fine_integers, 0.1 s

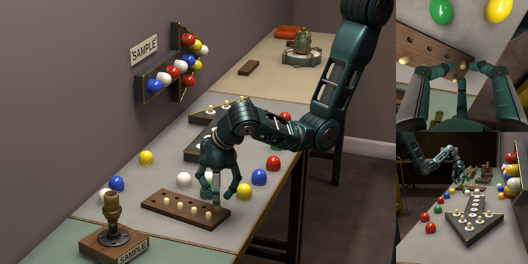R 379 284 61, 0 -1 -100, -95 31 0, 33, tips 0 -25 152, 21 12 152, -21 12 152. Base. Camera -32 1691 887, 29 -87 -41, -95 -31 0
37906,28404,6050,18374,-25427,69,3288,0,-2498,15231,2142,1236,15191,-2122,1225,15196,0,0,0

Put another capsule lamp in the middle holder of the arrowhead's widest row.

37916,28343,5880,18368,-25467,16,3291,0,-2522,15240,2183,1256,15150,-2108,1239,15168,1,0,0
